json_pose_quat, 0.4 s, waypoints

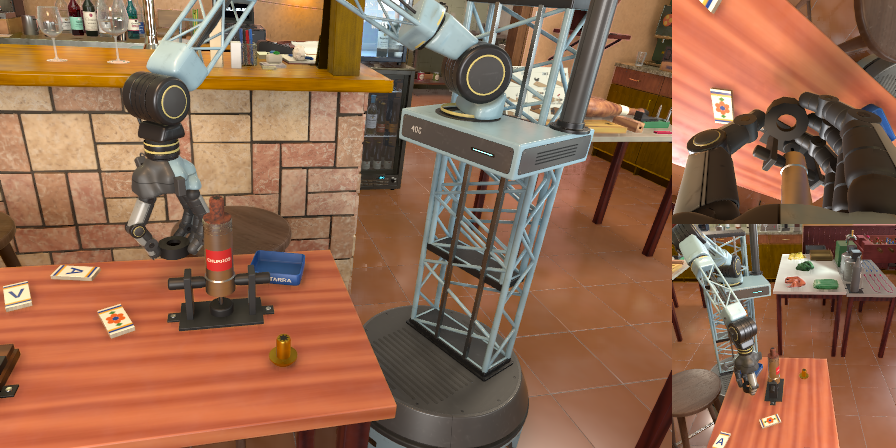R 799 -72 109, 0 0 -100, -99 -12 0, 53, tips 0 -36 175, 30 27 177, 0 40 179, -30 28 177. Camera 1057 771 570, -55 -71 -43, -80 59 6
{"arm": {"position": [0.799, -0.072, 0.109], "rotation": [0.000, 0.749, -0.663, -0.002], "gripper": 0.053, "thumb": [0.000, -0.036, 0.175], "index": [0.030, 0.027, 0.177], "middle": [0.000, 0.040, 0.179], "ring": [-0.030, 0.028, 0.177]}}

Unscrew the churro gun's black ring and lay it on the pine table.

{"arm": {"position": [0.798, -0.078, 0.034], "rotation": [0.000, 0.747, -0.664, 0.003], "gripper": 0.039, "thumb": [0.000, -0.023, 0.172], "index": [0.030, 0.026, 0.176], "middle": [0.000, 0.026, 0.176], "ring": [-0.030, 0.027, 0.177]}}
